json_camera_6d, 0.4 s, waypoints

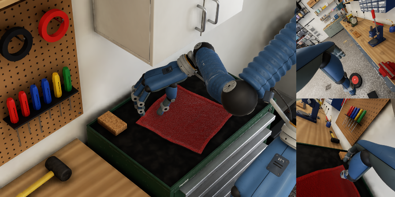R 13 45 1964, -23 75 62, -96 -7 -28, 48, tips 26 38 198, 38 113 200, 7 109 199, -22 116 194. L 233 274 1135, -1 74 67, 70 -47 54, 154, tips 26 17 196, 37 -167 198, 7 -168 200, -22 -169 194. Camera 1418, 1 -74 -67
{"right": {"position": [0.013, 0.045, 1.964], "rotation": [0.168, 0.656, -0.736, -0.958, -0.067, -0.279], "gripper": 0.048, "thumb": [0.026, 0.038, 0.198], "index": [0.038, 0.113, 0.200], "middle": [0.007, 0.109, 0.199], "ring": [-0.022, 0.116, 0.194]}, "left": {"position": [0.233, 0.274, 1.135], "rotation": [-0.717, -0.469, 0.515, 0.697, -0.475, 0.537], "gripper": 0.154, "thumb": [0.026, 0.017, 0.196], "index": [0.037, -0.167, 0.198], "middle": [0.007, -0.168, 0.200], "ring": [-0.022, -0.169, 0.194]}}

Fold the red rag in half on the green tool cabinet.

{"right": {"position": [-0.025, 0.059, 1.981], "rotation": [0.179, 0.656, -0.733, -0.973, 0.006, -0.232], "gripper": 0.056, "thumb": [0.026, 0.034, 0.198], "index": [0.037, 0.115, 0.200], "middle": [0.007, 0.116, 0.200], "ring": [-0.022, 0.117, 0.194]}, "left": {"position": [0.233, 0.274, 1.135], "rotation": [-0.717, -0.470, 0.515, 0.697, -0.474, 0.538], "gripper": 0.154, "thumb": [0.026, 0.017, 0.196], "index": [0.037, -0.167, 0.199], "middle": [0.007, -0.168, 0.200], "ring": [-0.022, -0.169, 0.194]}}
